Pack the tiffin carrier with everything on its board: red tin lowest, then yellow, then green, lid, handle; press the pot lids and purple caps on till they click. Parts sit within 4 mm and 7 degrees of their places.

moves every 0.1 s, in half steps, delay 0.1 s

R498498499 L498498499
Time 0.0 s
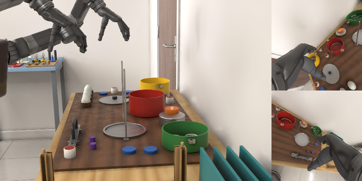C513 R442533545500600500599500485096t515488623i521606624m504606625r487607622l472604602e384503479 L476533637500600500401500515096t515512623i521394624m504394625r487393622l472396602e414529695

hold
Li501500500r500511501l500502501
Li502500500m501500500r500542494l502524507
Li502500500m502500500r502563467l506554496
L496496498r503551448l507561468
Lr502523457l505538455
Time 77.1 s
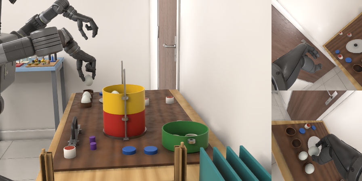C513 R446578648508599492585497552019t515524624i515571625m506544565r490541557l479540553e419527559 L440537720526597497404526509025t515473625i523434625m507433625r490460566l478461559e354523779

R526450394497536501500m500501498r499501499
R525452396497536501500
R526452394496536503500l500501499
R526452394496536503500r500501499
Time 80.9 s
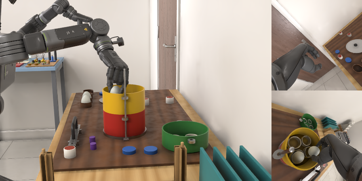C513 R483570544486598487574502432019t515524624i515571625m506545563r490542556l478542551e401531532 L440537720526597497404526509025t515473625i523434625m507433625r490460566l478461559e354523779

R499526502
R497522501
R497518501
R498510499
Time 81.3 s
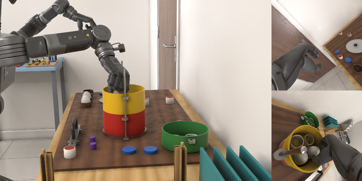C513 R483576545485598487574502432019t515524624i515571625m506545563r490542556l478542551e401533531 L440537720526597497404526509025t515473625i523434625m507433625r490460566l478461559e354523779

R498504499
hold
hold
hold
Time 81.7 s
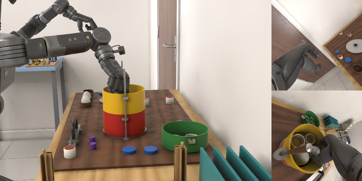C513 R483577545485598487574502432019t515524624i515571625m506545563r490542556l478542551e401533531 L440537720526597497404526509025t515473625i523434625m507433625r490460566l478461559e354523779

hold
hold
hold
hold
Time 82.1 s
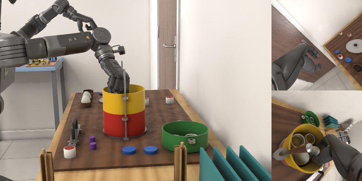C513 R483577545485598487574502432019t515524624i515571625m506545563r490542556l478542551e401533531 L440537720526597497404526509025t515473625i523434625m507433625r490460566l478461559e354523779

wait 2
Rt501506499i501494499
Rt500499500i500499500
Ri500501500
Rt500499500i500502500
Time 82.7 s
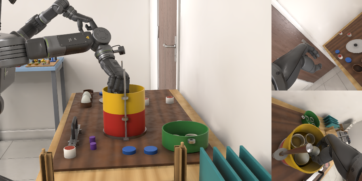C513 R483577545485598487574502432021t515522624i515572625m506545563r490542556l478542551e401533531 L440537720526597497404526509025t515473625i523434625m507433625r490460566l478461559e354523779

Rt500498500i500502500
Rt500497500i500503500
Rt500497500i500503500
Rt500497500m500500501
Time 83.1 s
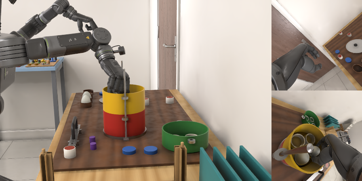C513 R483577545485598487574502432026t515520624i515576625m506545563r490542556l478542551e401533531 L440537720526597497404526509025t515473625i523434625m507433625r490460566l478461559e354523779

Rm500499505r500498503l500499501
Ri500499500m500500506r500498506l501498505
R499488502i500499500m500500506l500499504
R503472504m500500506l500499503e505484507
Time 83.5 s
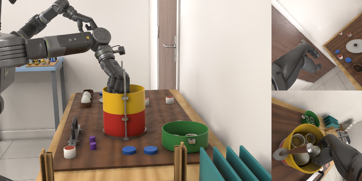C513 R483577545485598487574502432027t515518624i515576625m506544569r490540561l478540555e401533531 L440537720526597497404526509025t515473625i523434625m507433625r490460566l478461559e354523779

R503452511m500499505r500500502l500500502e506472514
R499438520r500500502e510472516
R483434536503498499500r500500502l501500502
R461452556506496497500m500500501r500500502
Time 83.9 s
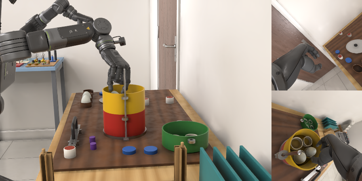C513 R482566549486598487574502433027t515518624i515576625m506543574r490540563l478540557e402528533 L440537720526597497404526509025t515473625i523434625m507433625r490460566l478461559e354523779

R446468573510492494500r500500502l500500502
R437478582510492494500r500500502
R434490587512492495500e487494491
R437498594512492495500e496490500
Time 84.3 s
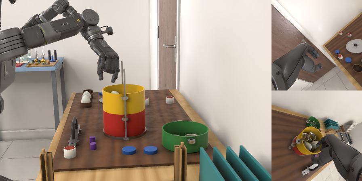C513 R471561565491599493578503437027t515518624i515576626m506543574r490540566l478540559e398527531 L440537720526597497404526509025t515473625i523434625m507433625r490460566l478461559e354523779

R444506597512492495500l501499501
R452514599512492495500
R457524599512492495500
R462528602512492495500
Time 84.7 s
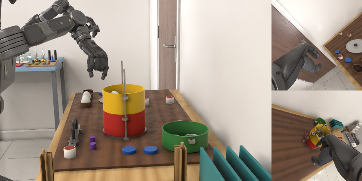C513 R461564586495600501581504442027t515518624i515576626m506543574r490540566l479539560e401526533 L440537720526597497404526509025t515473625i523434625m507433625r490460566l478461559e354523779

R465530601512492495500e531494535
R466530599512492495500
R467530598512492495500
R466532599512492495500
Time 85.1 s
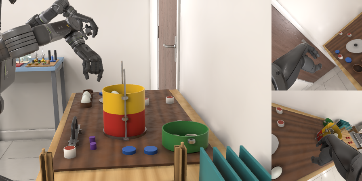C513 R454572609499600509585505447027t515518624i515576626m506543574r490540566l479539560e408526541 L440537720526597497404526509025t515473625i523434625m507433625r490460566l478461559e354523779

R468532599510492494500
R468530599510492494500e542502563
R468530600513492493500e539502563
R467530598512492495500
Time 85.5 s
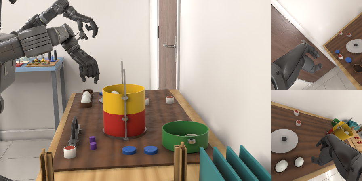C513 R449577628503599515587505452027t515518624i515576626m506543574r490540566l479539560e417527554 L440537720526597497404526509025t515473625i523434625m507433625r490460566l478461559e354523779

R467532598512492495500
R468532596513492493500
R472532583510494494500
R479528557506496497500e518510552
